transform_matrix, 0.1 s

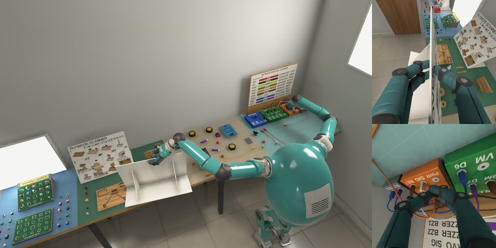R 660 -487 903, 46 -30 -83, 42 90 -10, 0, tips 0 -7 144, 12 -2 142, -12 13 149. L 287 850 1216, 15 77 -62, 98 -18 2, 0, tips 0 5 145, 12 -11 145, -12 -6 145. Base. Camera -691 878 2305, 73 -20 -66, -33 -94 -8
right matrix: -0.781 0.416 0.465 0.660 0.300 0.904 -0.305 -0.487 -0.547 -0.099 -0.831 0.903; gripper: 0.000; thumb: 0.000 -0.007 0.144; index: 0.012 -0.002 0.142; middle: -0.012 0.013 0.149
left matrix: 0.099 0.983 0.154 0.287 0.608 -0.183 0.773 0.850 0.788 0.017 -0.616 1.216; gripper: 0.000; thumb: 0.000 0.005 0.145; index: 0.012 -0.011 0.145; middle: -0.012 -0.006 0.145
base: 0.000 0.000 0.000

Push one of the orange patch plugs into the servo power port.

right matrix: -0.771 0.418 0.480 0.660 0.312 0.906 -0.288 -0.488 -0.555 -0.072 -0.829 0.896; thumb: 0.000 0.006 0.137; index: 0.012 -0.004 0.142; middle: -0.012 -0.006 0.140
left matrix: 0.100 0.983 0.154 0.287 0.608 -0.183 0.773 0.849 0.788 0.016 -0.616 1.217; thumb: 0.000 -0.021 0.128; index: 0.012 0.010 0.134; middle: -0.012 0.021 0.128
